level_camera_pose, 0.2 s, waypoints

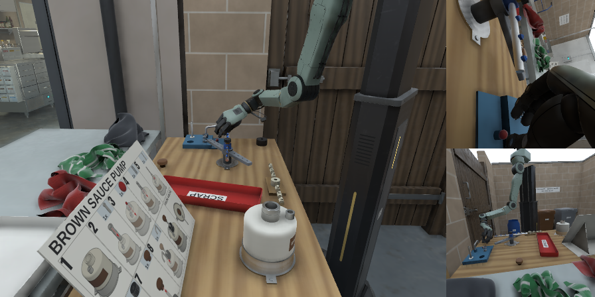R 0 466 1357, -53 81 27, -65 -17 -74, 23, tips 19 35 149, 30 77 150, 8 77 150, -14 48 80. Base. Camera 531, 0 38 93, 100 -1 0
R500617589447581527435483426023t500500500i500500500m500500500r500500500 B500500500

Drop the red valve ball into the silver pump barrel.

R499618590448581527435483426023i500500501m500500501
